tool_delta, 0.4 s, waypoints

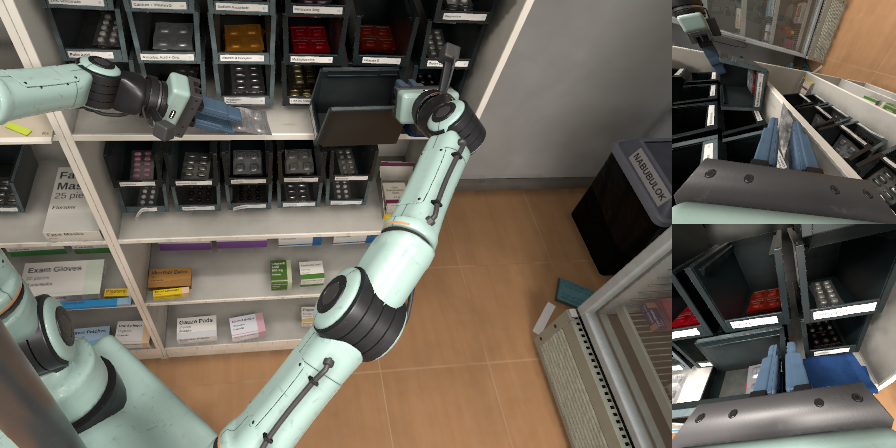R 193 592 720, -15 44 88, 99 0 17, 11. L -115 657 672, 85 47 23, -45 88 -12, 19. Camera 690, 9 81 57, 99 -11 0

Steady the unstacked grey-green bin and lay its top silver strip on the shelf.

R500500500500500500497 L500514489500500500500
